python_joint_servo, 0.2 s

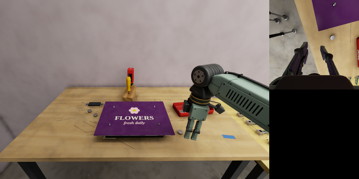R joints 89 111 -76 106 114 -97 -54, 610 -235 120, 0 1 -100, 96 -27 0, 40. Torso joints 617. Base. Camera 247 -1 514, 88 -1 -48, -1 -100 0
arm.servo_j([1.551, 1.931, -1.332, 1.848, 1.992, -1.687, -0.935])
arm.gripper.move(0.040)
torso.move(0.617)
base.move(0.000, 0.000, 0.000)

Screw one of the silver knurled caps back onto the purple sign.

arm.servo_j([1.554, 1.932, -1.330, 1.852, 1.993, -1.687, -0.934])
base.move(0.047, -0.002, -0.001)
